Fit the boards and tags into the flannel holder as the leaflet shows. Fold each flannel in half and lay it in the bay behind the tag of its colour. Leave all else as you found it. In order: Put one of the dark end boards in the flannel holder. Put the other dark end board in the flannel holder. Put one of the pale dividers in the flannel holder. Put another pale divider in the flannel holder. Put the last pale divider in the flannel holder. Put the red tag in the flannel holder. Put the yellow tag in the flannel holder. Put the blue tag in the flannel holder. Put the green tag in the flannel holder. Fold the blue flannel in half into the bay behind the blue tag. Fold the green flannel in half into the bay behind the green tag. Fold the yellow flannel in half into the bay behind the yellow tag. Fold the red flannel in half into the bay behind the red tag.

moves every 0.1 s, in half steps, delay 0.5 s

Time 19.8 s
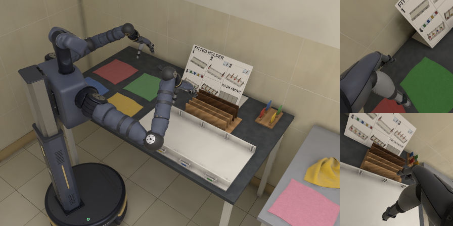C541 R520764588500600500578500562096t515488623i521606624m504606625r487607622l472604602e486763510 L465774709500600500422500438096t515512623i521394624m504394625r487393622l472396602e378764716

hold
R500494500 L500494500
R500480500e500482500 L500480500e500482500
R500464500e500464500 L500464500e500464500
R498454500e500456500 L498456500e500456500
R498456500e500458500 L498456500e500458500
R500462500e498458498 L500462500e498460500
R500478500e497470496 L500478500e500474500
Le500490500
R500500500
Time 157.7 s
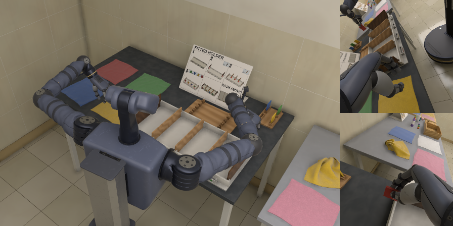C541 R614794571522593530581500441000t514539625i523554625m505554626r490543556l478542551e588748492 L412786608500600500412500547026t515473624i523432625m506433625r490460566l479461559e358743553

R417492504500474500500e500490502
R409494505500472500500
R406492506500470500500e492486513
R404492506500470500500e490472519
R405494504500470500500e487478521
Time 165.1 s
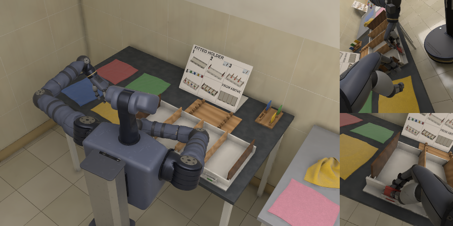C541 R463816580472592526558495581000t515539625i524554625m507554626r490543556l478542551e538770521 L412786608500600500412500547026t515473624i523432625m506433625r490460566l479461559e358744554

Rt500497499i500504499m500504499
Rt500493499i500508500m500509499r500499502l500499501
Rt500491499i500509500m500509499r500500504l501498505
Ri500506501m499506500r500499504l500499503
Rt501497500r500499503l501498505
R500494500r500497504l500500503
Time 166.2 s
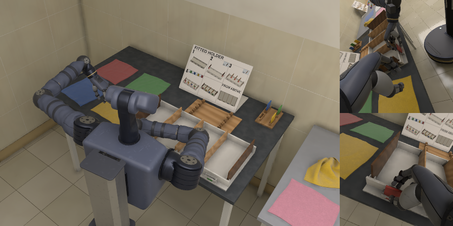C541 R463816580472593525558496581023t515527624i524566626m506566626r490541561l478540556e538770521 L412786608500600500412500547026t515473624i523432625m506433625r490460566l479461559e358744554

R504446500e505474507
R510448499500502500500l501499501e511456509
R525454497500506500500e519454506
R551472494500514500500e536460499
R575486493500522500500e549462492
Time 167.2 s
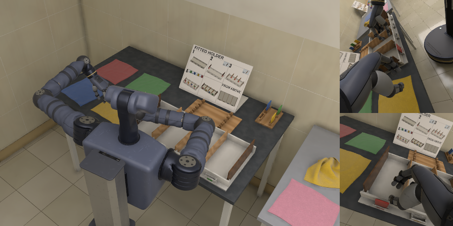C541 R471794579474593528565495576023t515528624i524566626m506566626r490540566l479539560e543754524 L412786608501600500412500547026t515473624i523432625m506433625r490460566l479461559e358744554

R598500490500526500500e554470468
R598500490498526500500e553474466
R596500490500528500500
R598500490500528500500
R598500490498528502500
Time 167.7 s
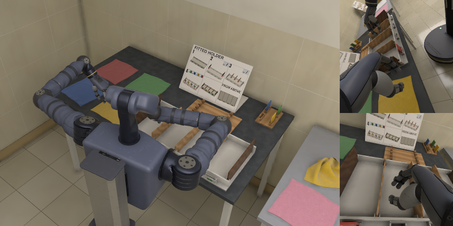C541 R498793576481592533582496557023t515528624i524566626m506566626r490540566l479539560e560747518 L412786608501600500412500547026t515473624i523432625m506433625r490460566l479461559e358744554

R598500490500528502500
R598500490500526500500
R596500490500526500500
R596498492500528500500
R598500490498528500500
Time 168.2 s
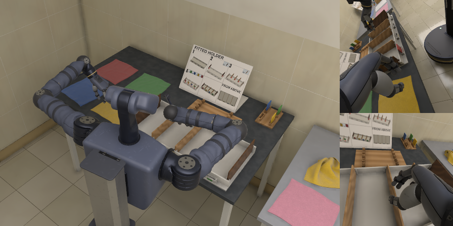C541 R526793573489592537594497534023t515528624i524566626m506566626r490540566l479539560e574743508 L412786608501600500412500547026t515473624i523432625m506433625r490460566l479461559e358744554

R598500490500528500500
R598500492500528500500
R596500492500526500500
R596498490500526500500
R598498490500528500500
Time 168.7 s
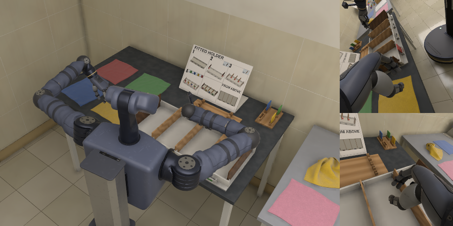C541 R553793571498592538600498508023t515528624i524566626m506566626r490540566l479539560e585743496 L412786608500600500412500547026t515473624i523432625m506433625r490460566l479461559e358744554

R598500492500528500500
R598500490500528500500
R596500490500528500500
R596500490500526500500
R596500492500526500500
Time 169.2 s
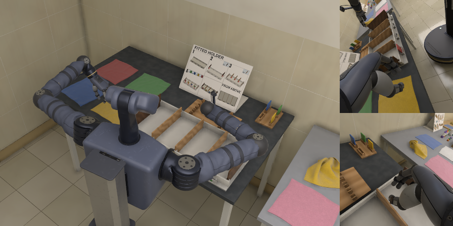C541 R584793567509592537598499479023t515528624i524566626m506566626r490540566l479539560e592742485 L412786608500600500412500547026t515473624i523432625m506433625r490460566l479461559e358744554

R594498492500526500500
R584498492500524500500
R567500494500520500500
R547500498500514500500
R529500498500508498500
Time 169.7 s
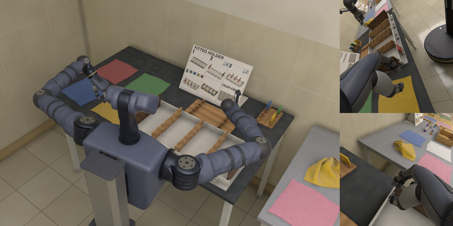C541 R611793565517593533589500455023t515528624i524566626m506566626r490540566l479539560e594742481 L412786608500600500412500547026t515473624i523432625m506433625r490460566l479461559e358744554

R512498498
hold
hold
R500500500
B502500500
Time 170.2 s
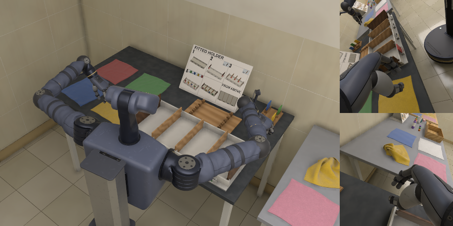C541 R628793563522593530581500441023t515528624i524566626m506566626r490540566l479539560e593742484 L412786608500600500412500547026t515473624i523432625m506433625r490460566l479461559e358744554

B510500500
B523500500
B536500500
B546500500
B554500500
B559500500
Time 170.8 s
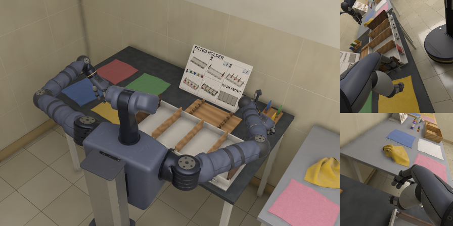C541 R629793563523593530580500441023t515528624i524566626m506566626r490540566l479539560e593742484 L412786608500600500412500547026t515473624i523432625m506433625r490460566l479461559e358744554

B560500500
B558500500
B553500500
B545500500
B535500500
